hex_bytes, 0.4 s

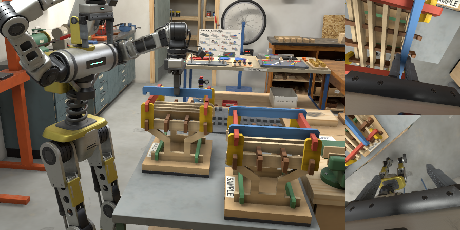R -242 170 1231, 0 100 0, -50 0 -87, 110. L 19 347 1289, 0 100 1, -16 1 -99, 11. Base. Camera 661, 0 32 95, 100 -1 0

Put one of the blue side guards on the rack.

80080080080080080000080784482D8048057C2FF5800800800
